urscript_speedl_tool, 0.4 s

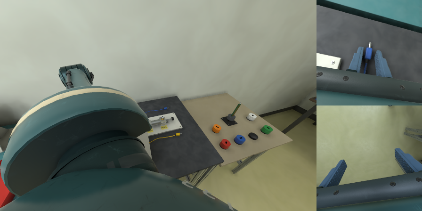R 494 228 -363, 0 100 0, -57 0 82, 110. L -542 570 453, -67 71 -22, -30 1 95, 27. Base. Head 55 41. Camera 586, 0 65 76, 100 0 0

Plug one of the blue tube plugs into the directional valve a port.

speedl(in_tool([0.000, 0.000, 0.000, 0.00, 0.00, 0.00]), a=5) # right
rq_move(0) # right
speedl(in_tool([0.000, 0.000, 0.000, 0.00, 0.00, 0.00]), a=5) # left
rq_move(254) # left
set_base([0.000, 0.000, 0.000])
set_head([0.00, 0.00])
